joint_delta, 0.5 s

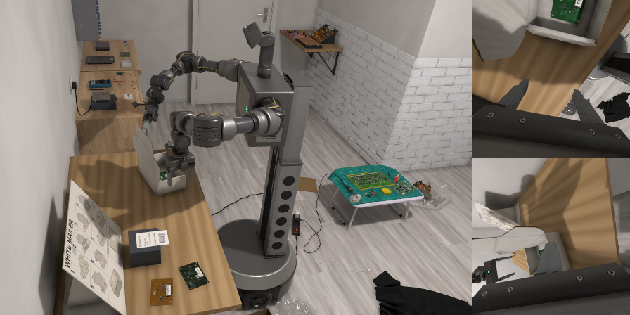R joints 85 44 -99 101 -28 4 -36, 599 -125 147, 31 71 -63, 16 -69 -70, 0. L joints 107 41 -114 124 -72 3 101, 441 272 129, 1 0 -100, -94 -35 0, 86. Torso joints 743. Base. Camera 531 1668 1139, -19 -82 -53, -98 18 8

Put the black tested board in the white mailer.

R501501500500499501500500 L541718443445460502220503 B500500500
